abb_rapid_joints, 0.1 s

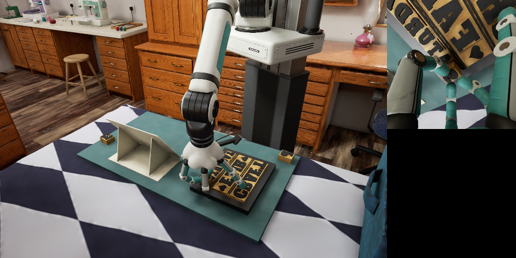R joints -38 65 72 -1 52 15, 539 377 49, -11 -10 -99, 90 40 -14, 22, tips 0 -19 133, 100 -33 139, 11 15 133, -12 15 133, -99 -32 140. Torso joints 741. Base. Camera 847 866 567, -42 -74 -52, -86 51 -4
MoveAbsJ [-38.4,64.6,71.6,-0.9,51.9,14.8], vmax, fine, tool0;
g_MoveTo 22.1;
Set_thumb [0.0,-19.1,132.9];
Set_index [100.1,-32.6,139.5];
Set_middle [11.1,15.1,132.6];
Set_ring [-11.6,15.4,132.9];
Set_little [-99.2,-32.5,139.6];
Set_torso [741.5];
Set_base [0.0,0.0,0.0];

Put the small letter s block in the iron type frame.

MoveAbsJ [-38.6,64.6,71.9,-0.9,51.7,14.9], vmax, fine, tool0;
g_MoveTo 7.3;
Set_thumb [0.0,-15.8,130.8];
Set_index [99.9,-32.0,139.1];
Set_middle [11.7,12.2,131.6];
Set_ring [-11.8,13.5,132.3];
Set_little [-99.1,-32.8,139.9];
